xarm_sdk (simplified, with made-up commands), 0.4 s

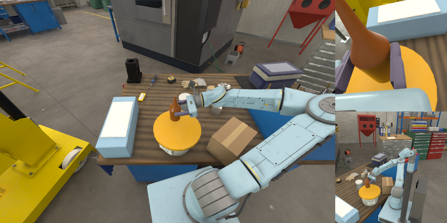R 426 7 1120, 22 95 -21, 97 -22 3, 53. Base. Head -16 48. Camera 16 163 1554, 65 -18 -74, -27 -96 0
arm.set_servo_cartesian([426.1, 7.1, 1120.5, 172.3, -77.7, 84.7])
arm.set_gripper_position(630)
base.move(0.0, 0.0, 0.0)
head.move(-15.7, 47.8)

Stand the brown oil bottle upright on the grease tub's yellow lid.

arm.set_servo_cartesian([418.2, 9.0, 1073.0, 176.0, -80.1, 81.8])
arm.set_gripper_position(554)
base.move(-0.1, -0.2, 0.0)
